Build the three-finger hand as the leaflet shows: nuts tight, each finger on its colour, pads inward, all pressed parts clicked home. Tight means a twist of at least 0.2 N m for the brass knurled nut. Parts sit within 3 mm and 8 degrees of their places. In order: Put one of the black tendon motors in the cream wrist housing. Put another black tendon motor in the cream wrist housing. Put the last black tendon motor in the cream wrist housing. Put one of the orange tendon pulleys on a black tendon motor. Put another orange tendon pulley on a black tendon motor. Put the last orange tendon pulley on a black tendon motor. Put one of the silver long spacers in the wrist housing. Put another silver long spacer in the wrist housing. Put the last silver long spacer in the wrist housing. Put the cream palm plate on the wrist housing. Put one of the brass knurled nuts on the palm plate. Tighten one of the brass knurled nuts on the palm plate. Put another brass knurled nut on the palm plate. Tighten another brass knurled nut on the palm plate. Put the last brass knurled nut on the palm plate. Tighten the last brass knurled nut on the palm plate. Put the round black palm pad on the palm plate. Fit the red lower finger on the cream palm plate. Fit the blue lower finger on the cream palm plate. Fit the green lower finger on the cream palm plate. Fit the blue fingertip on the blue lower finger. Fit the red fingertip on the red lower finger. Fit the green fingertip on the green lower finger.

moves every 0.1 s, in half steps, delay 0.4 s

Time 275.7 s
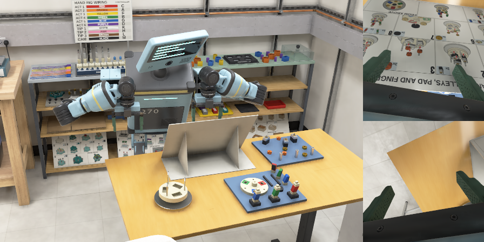C527 R445725667500600501599500514110e376703667 L534710664500600501599500515110e594689700

hold
R500496500 L500496500
R500488500e502490501 L500486500e497490500
R500476500e500476503 L499474502e499478502
R500464500e499464504 L499464502e498466503
R499456502e502460504 L500456500e498462503
R499450502498500499500e502456504 L500450500498500499500e497454505
R502456501e502460504 L500458500e497460505
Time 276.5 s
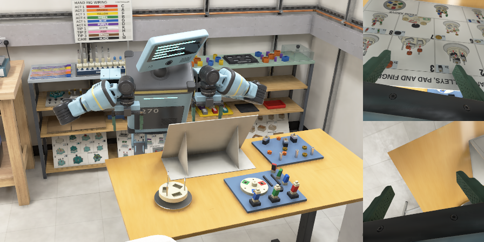C527 R445722667500600501599500514110e376701668 L534707664500600501599500515110e594686700

R500468500e502466504 L500468500e499470504
R501474498e502472504 L500474500e499474504
R501470498e502470504 L500470500e499470504
R500464500e501464506 L500464500e499466504
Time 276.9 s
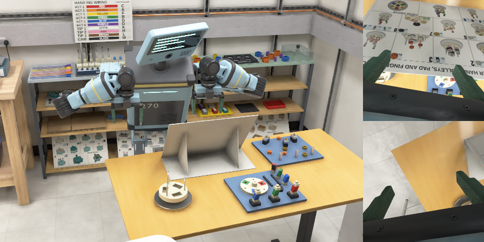C527 R445711668500600500599500514110e377692669 L534696664500600500599500515110e593677701

R499460502e500458507 L500458500e498460506
R499464502e500462507 L500462500e498464506
R500468500499500502500e501468506 L500468500e499470504
R500464500e503464507 L500464500e498466506
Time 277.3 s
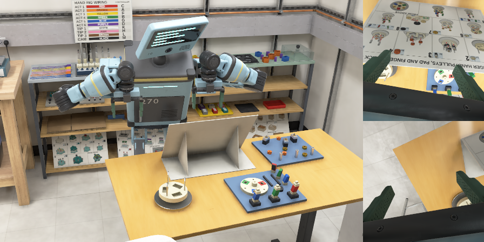C527 R445705667500600500599500514110e377685669 L534690664500600500599500515110e592671701

R500460500e499460509 L499460502e497460508
R500458500e498458510 L499458502e497460508
R500458500e500460510 L500458500497500500500e496460509
R500462500e499462512 L500462500e496462509
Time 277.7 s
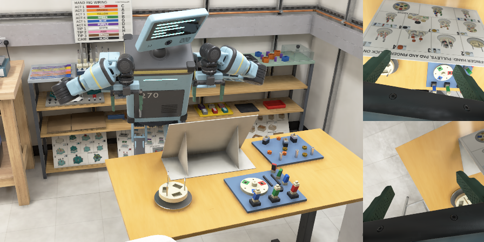C527 R445697667500600499599501514110e377677671 L534682664500600500599500515110e591662703

R500460500498500499500e500460514 L500458503500500500500e495458511
R500456500e499456516 L500456500e492456511
R499460502500500500500e500460517 L500462500e492460511
R500464500e502462518 L500466500e491462513
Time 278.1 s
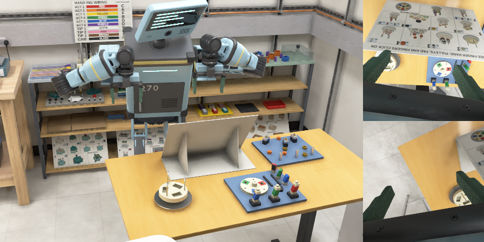C527 R445688668500600499599501514110e377668673 L534673665500600499599500515110e591654705

R501470498e500462522 L501470498e491464516
R501482498503500500500e500470522 L501484498502500501500e491472516
R501496498e500488514 L501498496503500500500e494488508
R500506497502500501500 L501506496503500500500
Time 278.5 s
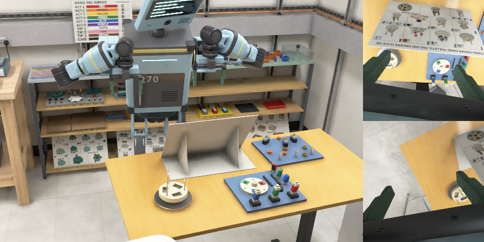C527 R445678667500600499599500514110e377659677 L534663665500600499599500515110e589644707

hold
R500494500
hold
hold
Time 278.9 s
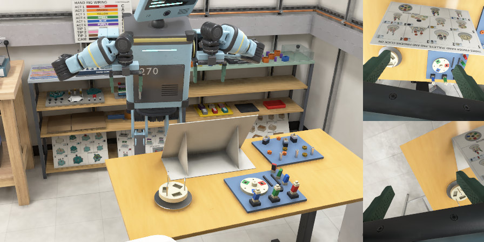C527 R445678667500600501599500514110e377655680 L534663664500600501599500515110e587641709

E501509
E503532
E505562
E507583
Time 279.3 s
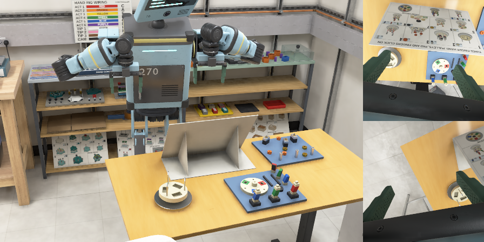C527 R445678667499600501599500514110e377655680 L534663664500600501599500515110e587641709

E507585
E505565
hold
hold
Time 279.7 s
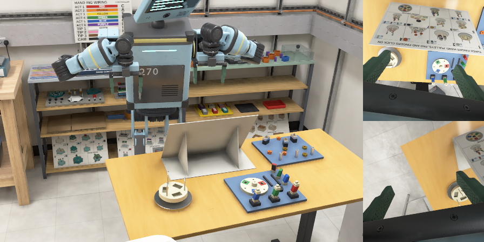C527 R445677667499600501599500514110e377655680 L534663664500600501599500515110e587641709

hold
hold
hold
hold
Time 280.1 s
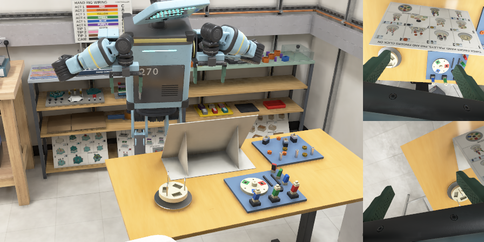C527 R445677667499600500599500514110e377655680 L534663664500600501599500515110e587641709

hold
E503489
E509464
E516433
E522409
E523404
E519422
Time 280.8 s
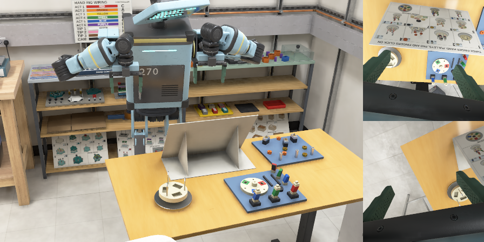C527 R445677667499600500599500514110e377655680 L534663664500600501599500515110e587641709

hold
hold
hold
hold
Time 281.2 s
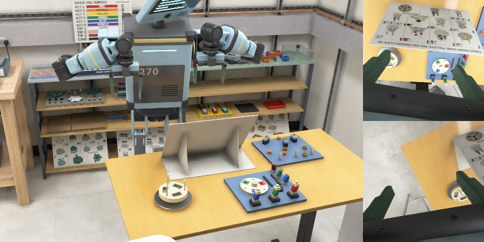C527 R445677667499600500599500514110e377655680 L534663664500600501599500515110e587641709

hold
hold
hold
R492502500500512500500e486490506
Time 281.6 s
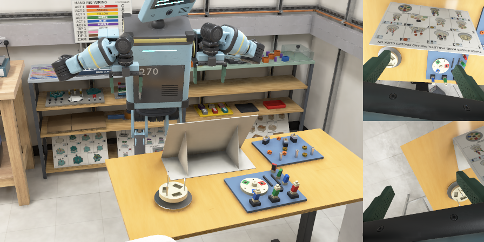C527 R445677667499600500599500514110e377655680 L534663664500600501599500515110e587641709

R480506500500528500500e469476515
R465508502500548500500e451462528
R455512504499566499500e440452539
R448514502499574499500e436454546
R445516502500576500500e441478544
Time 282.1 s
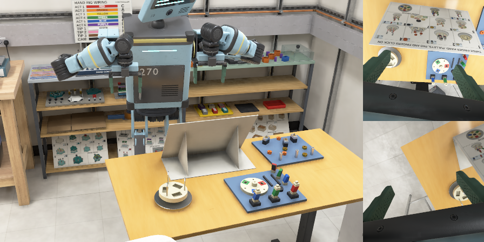C527 R442678667499600501600501500110e374653681 L534663664500600501599500515110e587641709

R445514502500578500500e453498538
R446516504500580500500e453508538
R446516504500580500500e454508539
R445514502500578500500
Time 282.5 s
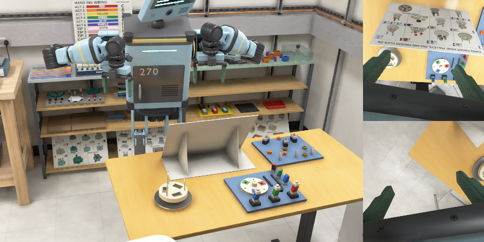C527 R431682668499600500585501447110e361645690 L534663664500600501599500515110e587641709

R443516504500578500500
R445518505500578500500
R448520505499578499500
R451522505500580500500
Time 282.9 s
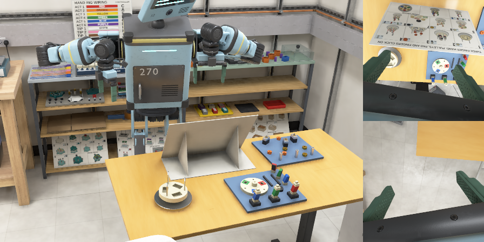C527 R421684669500600500547501412110e352646698 L534663664500600501599500515110e587641709

R453524508500580500500
R455526509500580500500
R456530511499580501500e473506543
R458532512499580501500e477504541
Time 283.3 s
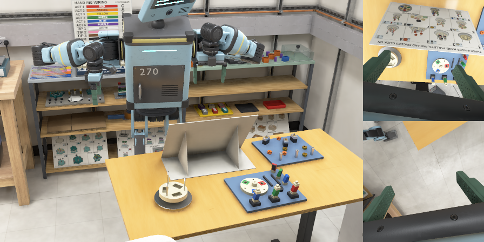C527 R409689670500600500489500401110e344649707 L534663664500600501599500515110e587641709

R461532512500580500500
R462534513500580500500
R464536515499580499500
R464536515499580499500
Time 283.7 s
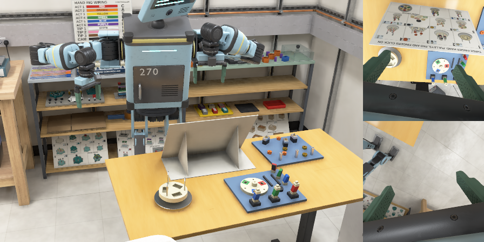C527 R400695672499600500434499425110e338651716 L534663664500600501599500515110e587641709

R464536515500580500500
R464536515500580500500
R465536513500580500500
R465536513500578500500
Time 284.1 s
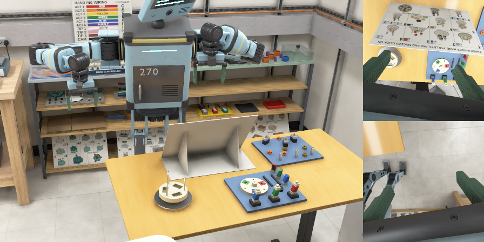C527 R391704676499600500402500482110e334654726 L534663664500600501599500515110e587641709

R465536513499578501500
R468532513499572501500
R475524512500556500500
R483516506500538500500
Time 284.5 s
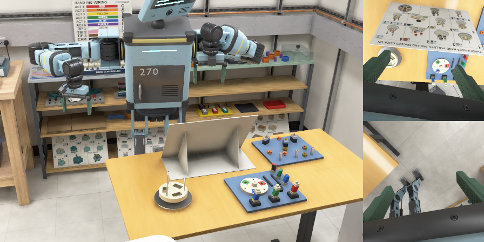C527 R383712679499600501409499541110e331655734 L534663664500600501599500515110e587641709

R492508503500518500500
hold
R500500500500500500500
hold
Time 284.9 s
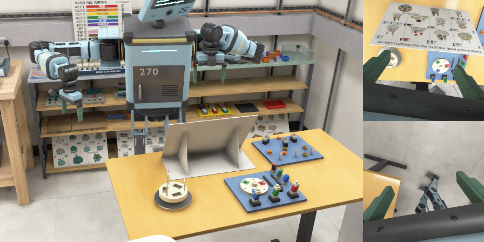C527 R378716681499600501429499571110e330656740 L534663664500600501599500515110e587641709

B501500499
B509500494
B523500484
B538499472
B549499464
B555499461
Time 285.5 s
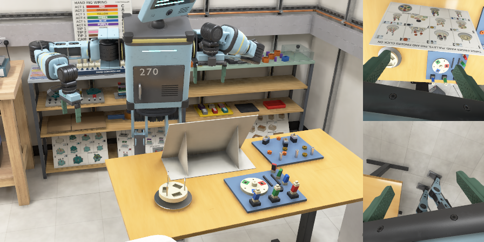C527 R378716681499600500431499573110e330656740 L534662663500600500599500514110e587641707

B555499461
B548499465
B537499473
B522499484
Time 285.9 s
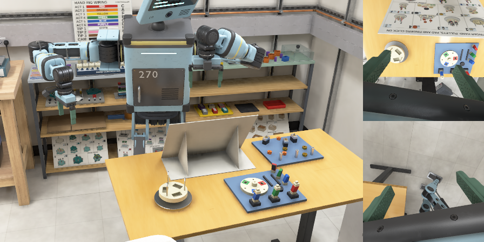C527 R371717671499600501439499579110e330656735 L525663637500600501600500504110e582641677

hold
hold
hold
hold
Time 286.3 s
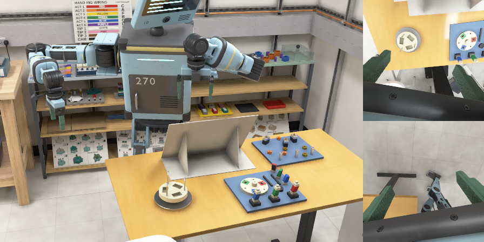C527 R365717663499600501445498584110e329656730 L516663617500600501600500496110e576641651

hold
hold
hold
hold
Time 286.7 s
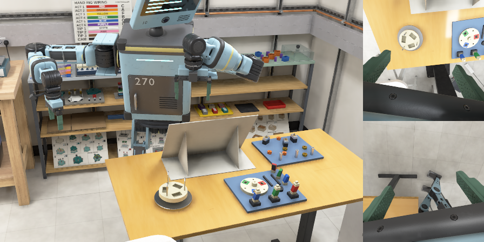C527 R365716664499600501445499584110e329656730 L515662618500600500600500496110e576641652

hold
hold
Le503494502
Le508474510
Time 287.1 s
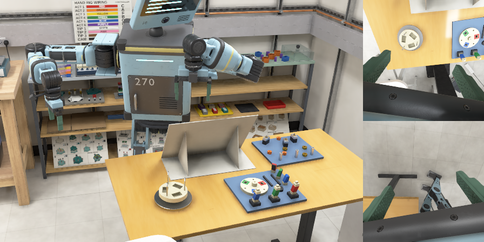C527 R365716663499600501445499584110e329656730 L515663617500600501600500496110e576641652

Le511458517
Le511452519
Le510458518
L498500499e506454520
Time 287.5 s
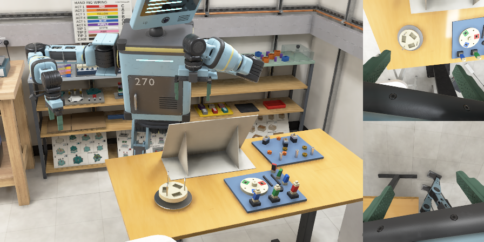C527 R365717663499600501445499584110e329656730 L515663617500600501600500496110e577639652

Le501452520
Le502452523
Le499456521
L499496502e498452525
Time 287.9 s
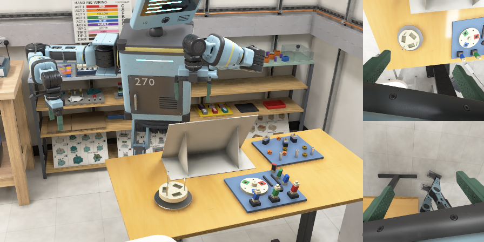C527 R365716663499600501445499584110e329656730 L515663617500600501600500496110e578629656

Le493454522
Le491456521
Re500500500 Le492468516
hold
